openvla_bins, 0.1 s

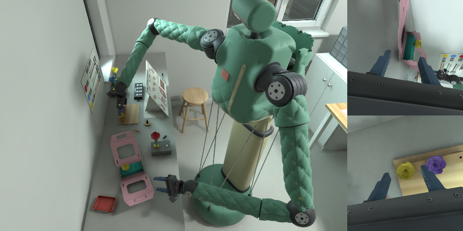R -392 -35 1685, -19 72 67, -7 -69 72, 67. L -92 384 1293, -88 3 47, -18 -94 -29, 60. Base. Camera 1244, -1 -72 -69

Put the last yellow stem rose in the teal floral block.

128 128 128 128 128 128 154 128 128 128 128 128 128 138 128 128 128
